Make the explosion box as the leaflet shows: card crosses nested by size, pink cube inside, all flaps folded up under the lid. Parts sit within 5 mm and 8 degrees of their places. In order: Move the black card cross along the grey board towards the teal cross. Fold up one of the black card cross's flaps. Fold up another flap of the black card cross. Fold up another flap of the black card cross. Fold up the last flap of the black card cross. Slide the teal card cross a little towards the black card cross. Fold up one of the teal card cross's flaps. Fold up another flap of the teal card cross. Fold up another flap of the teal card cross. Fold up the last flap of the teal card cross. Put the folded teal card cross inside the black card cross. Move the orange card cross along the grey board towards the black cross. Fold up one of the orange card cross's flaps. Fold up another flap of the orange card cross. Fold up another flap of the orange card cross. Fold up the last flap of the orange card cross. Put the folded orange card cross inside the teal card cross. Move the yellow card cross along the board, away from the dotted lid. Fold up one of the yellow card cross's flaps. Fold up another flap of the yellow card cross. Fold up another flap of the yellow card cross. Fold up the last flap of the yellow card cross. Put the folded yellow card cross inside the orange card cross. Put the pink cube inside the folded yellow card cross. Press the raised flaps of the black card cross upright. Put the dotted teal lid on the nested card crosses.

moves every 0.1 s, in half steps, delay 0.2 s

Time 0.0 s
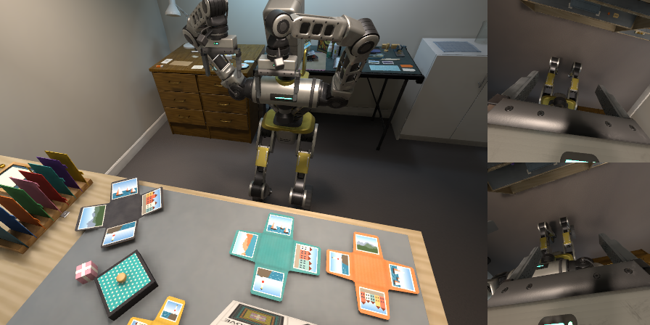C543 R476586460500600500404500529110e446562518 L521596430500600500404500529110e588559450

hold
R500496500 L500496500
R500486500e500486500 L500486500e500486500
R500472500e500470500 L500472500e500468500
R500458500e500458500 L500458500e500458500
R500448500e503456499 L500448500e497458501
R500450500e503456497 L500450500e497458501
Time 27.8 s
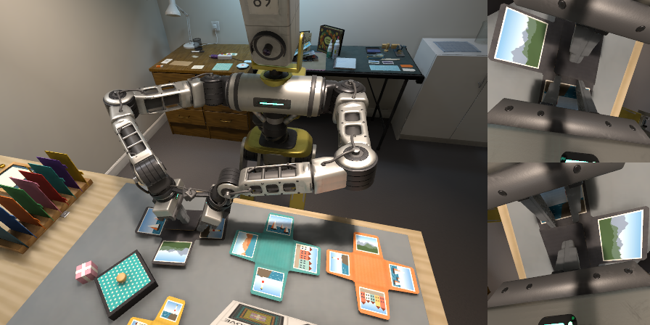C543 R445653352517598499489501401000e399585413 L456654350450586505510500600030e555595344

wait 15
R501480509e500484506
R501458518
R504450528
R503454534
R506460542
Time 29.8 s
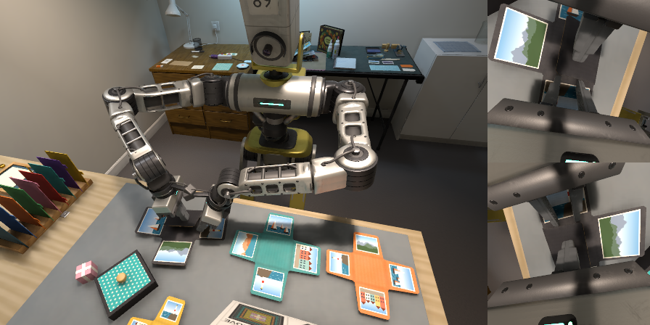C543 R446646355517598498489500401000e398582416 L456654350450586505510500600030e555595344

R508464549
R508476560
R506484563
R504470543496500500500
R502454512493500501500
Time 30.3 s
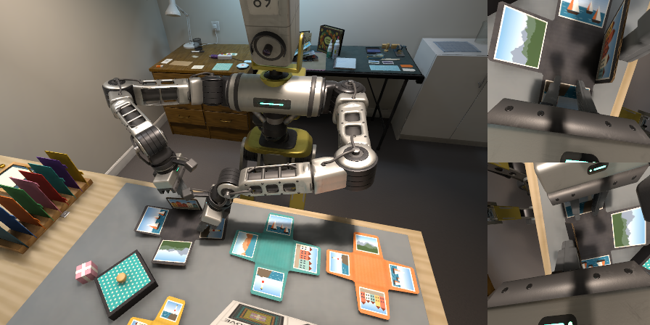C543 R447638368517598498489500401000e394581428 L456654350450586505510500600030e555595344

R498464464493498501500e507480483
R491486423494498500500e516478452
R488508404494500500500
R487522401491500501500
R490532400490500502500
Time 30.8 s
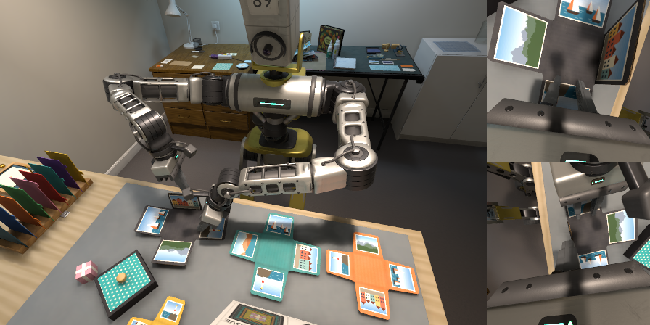C543 R446631358517598492490493401000e397577423 L456654350450586505510500600030e555595344

R490538400490500502500
R489540402491500501500e527512440
R487540401489500500500e532512440
R487540401488500502500
R487540406490500502500
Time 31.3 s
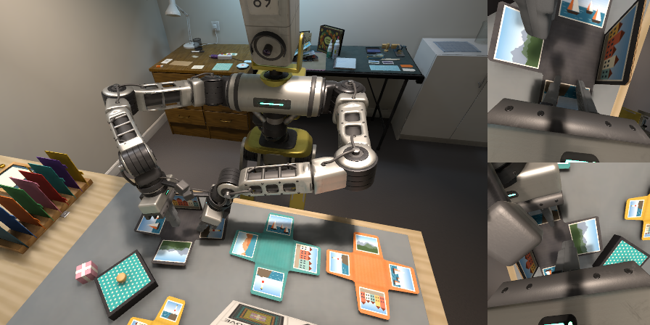C543 R444639334516597485490487401000e404580406 L456654350450586505510500600030e555595344

R491540423490500502500
R494542443488500502500
R496538468488500502500
R498532488491500501500
R502522505
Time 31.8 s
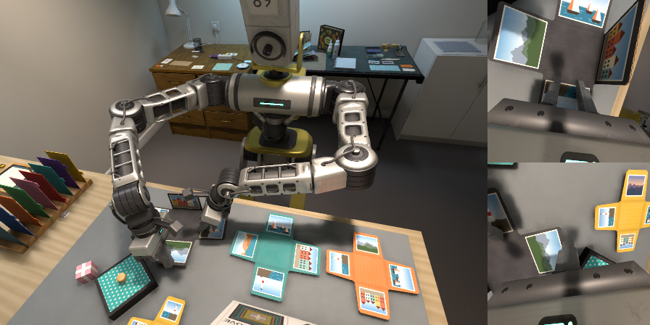C543 R442650314515596477490478403000e411587395 L456654350450586505510500600030e555595344

R500510515497500501500
R500492515
R499482513
R503474514507500499500e498482506
R503470519512500498500e503478499
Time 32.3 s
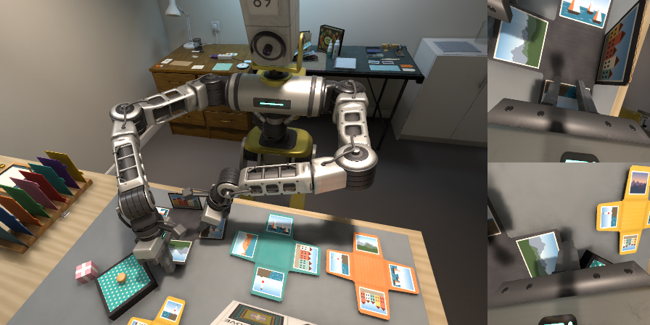C543 R442651316515595473491474404000e409587398 L456654350450586505510500599030e555595344

R504468521516500498500
R502470527518500499500
R503470534519500497500
R505470545519500497500
R508472560520498498500
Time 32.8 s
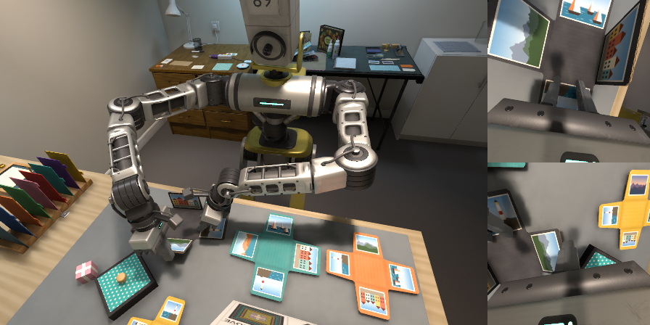C543 R442642322516598486490487401000e409582398 L456654350450586505510500599030e555595344

R509478571520498498500
R508494573513500499500e476490537
R507512570e473492545
R506530563
R504542552
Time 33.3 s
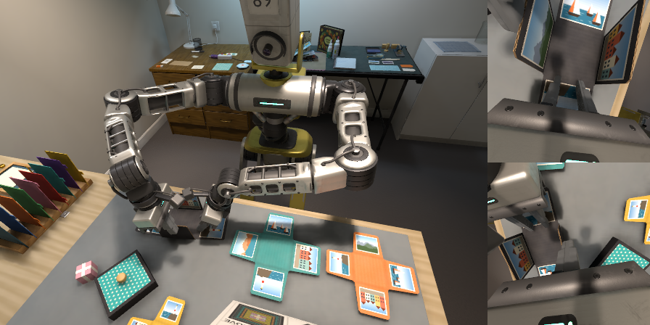C543 R444639340517599498491500400000e404579406 L456654350450586505510500599030e555595344

R504548543
R503546534
R501540522
R501534513
R500522506
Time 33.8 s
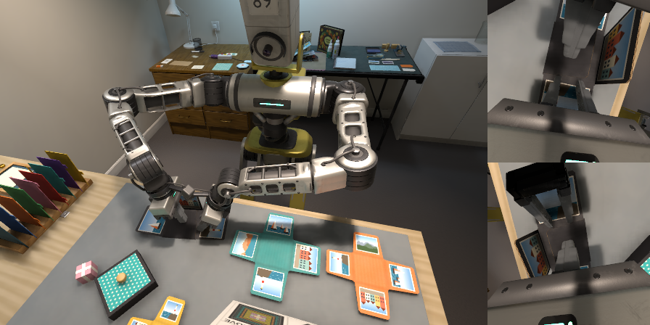C543 R445649351517599498490500400000e399584413 L456654350450586505510500599030e555595344

hold
hold
hold
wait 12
R499480491
R498458480
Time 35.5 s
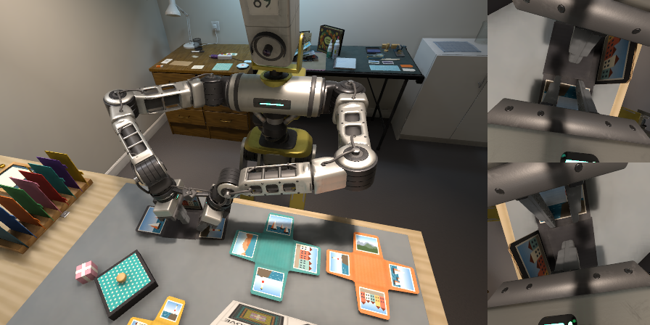C543 R445653352517599498491500400000e399585413 L456654350450586505510500599030e555595344

R497450471
R498454464e513480479
R496460457e519478471
R496464448 L501504498498500499496
R493476439 L501488498
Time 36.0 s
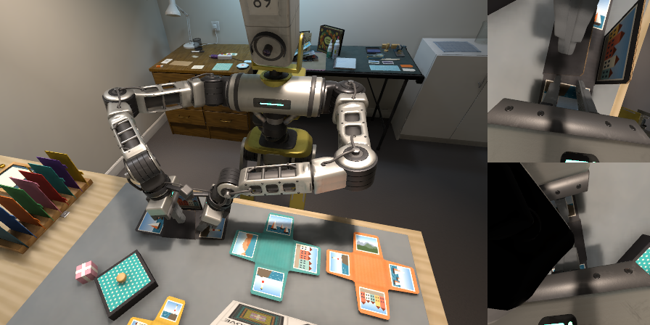C543 R445641344517599499491500400000e402580408 L456654350450586505510500599030e555595344

R490490437 L503468499499500497500
R473498452 L505444498498500499500
R454498470 L509428499496500498500
R431500493 L509418504e508446501
R415502512500502500500e479504528 L505416513498502499500
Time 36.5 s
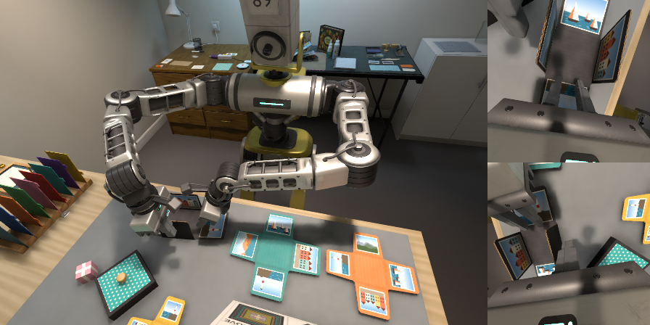C543 R439638330517598499491500400000e408581400 L458644350451587504510502599026e556589343

R411508530e471502542 L489440541498502499500
R419512544e467506553 L471472568496500498500
R430522559e464514561 L466502570
R439530572e463514573 L473520554499500497500
R449534576 L487528527498502499500
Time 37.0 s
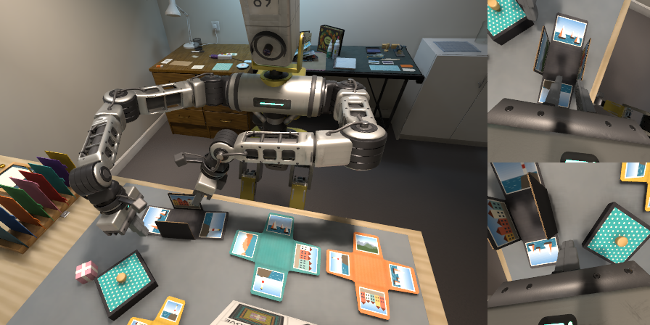C543 R417640339518598498490500401000e400583412 L454632362452588502511504599026e551579346

R452532573500502500500 L496530509498502499482
R459536561 L500520500496500498500
R471540542 L499508502494500500476
R486538522 L501502507488500504500
R497530507 L502502512483500504500
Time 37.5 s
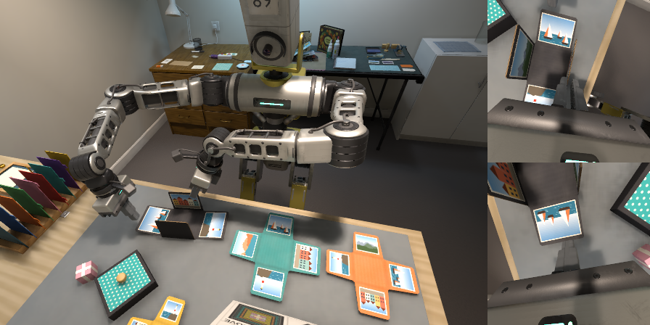C543 R405650356518598498489500401000e393587429 L452637366453588499511507599001e547580347

R509518499 L501502509487500501500
R519508497
R517494496
R512480498
R513470499
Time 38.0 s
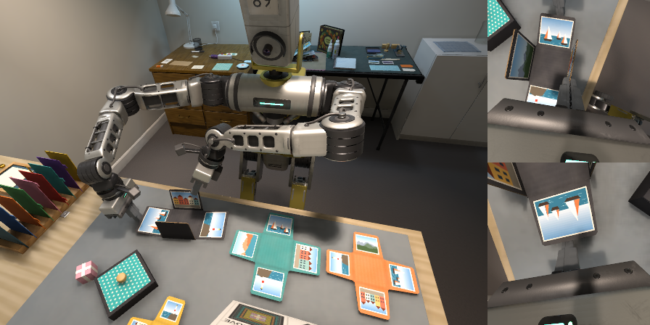C543 R407654357517598498489500401000e393588429 L452637367452587491511516598001e545577349

R518466499
R523468497e502484494
R528468495
R535470495
R544470494
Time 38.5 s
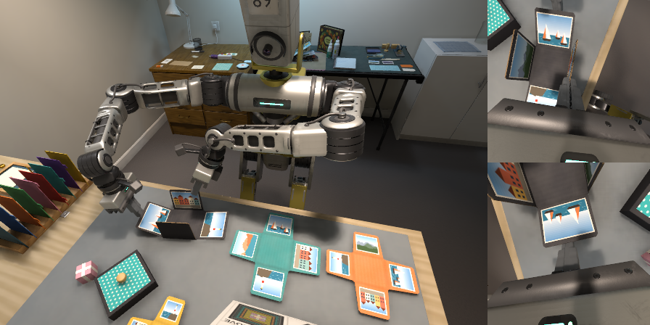C543 R412645356517598498489500401000e394585428 L452637367452587491511516598001e545577349

R558476492
R567482491 L500500500
R571494491499500497500
R568506492498502495500e508494475
R562520491499500493500e508498475
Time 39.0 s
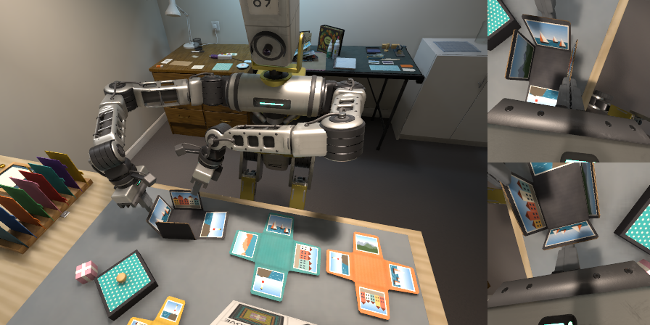C543 R426640354517598498489500401000e395583424 L452637367452587491511516598001e546577348

R555532493499500493500e507504477
R546542493501500492500
R535546495500500494500
R523542497
R513532499
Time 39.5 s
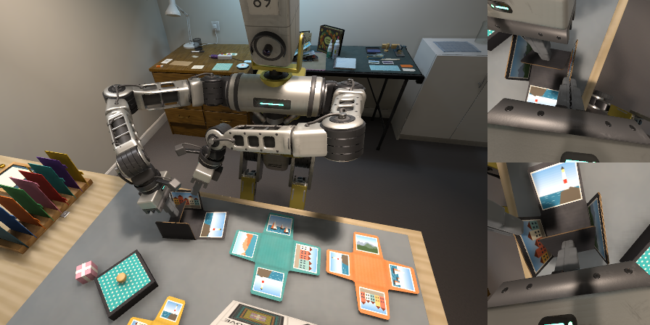C543 R441647353523597498489501401000e397585418 L452637367452587491511516598001e546577348

R506518500
hold
hold
hold
hold
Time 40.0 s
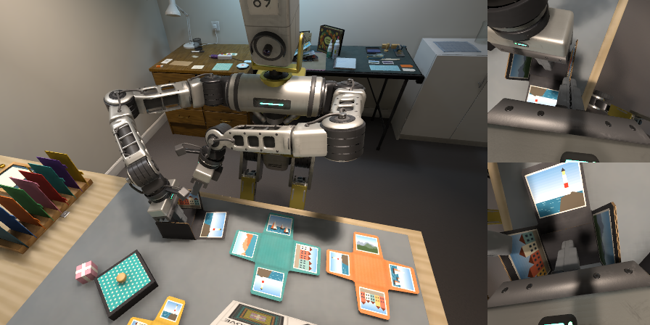C543 R443653353524597498489500401000e397586417 L452637367452587491511516598001e546577348

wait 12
R491480501
R480458502
R469452502498500504500
R461460505500500506500
R454468507501500507500
R448476506502500505500
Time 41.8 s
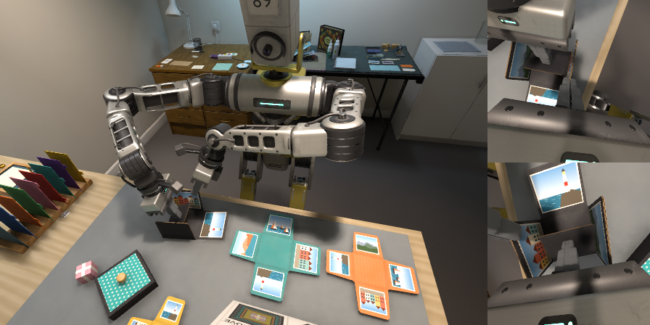C543 R437644353521598497489500401000e396584421 L452637367452587491511516598001e546577348

R443486506502500505500e495494517
R445492507500500504526e495496517 L500500500500500500513
R465488505496500498500e495494522
R486478503494500493500e495496522
R496466500493498491500
